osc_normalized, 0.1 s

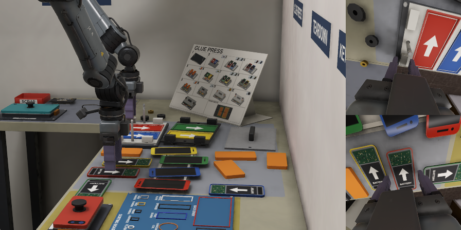R 35 -302 36, 0 0 -100, 1 -100 0, 76. L -7 171 50, 0 0 -100, -1 -100 0, 32. Base. Camera 380 -1779 556, -12 96 -25, 99 12 -1

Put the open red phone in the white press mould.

[0.002, -0.001, -0.038, 0.000, 0.000, 0.000, -0.62, 0.045, 0.027, 0.119, 0.000, 0.000, 0.000, 0.33, 0.000, 0.000, 0.000]
